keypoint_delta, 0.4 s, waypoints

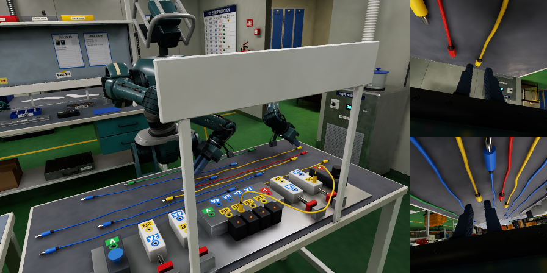R -60 488 891, -62 72 -33, 47 0 -88, 21. L 400 490 1127, 62 71 33, -46 -1 89, 22. Base. Camera 530, -2 36 93, 100 4 0

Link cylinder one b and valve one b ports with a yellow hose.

R483527488499499502498499502 L520523510498503499498503499 B500500500
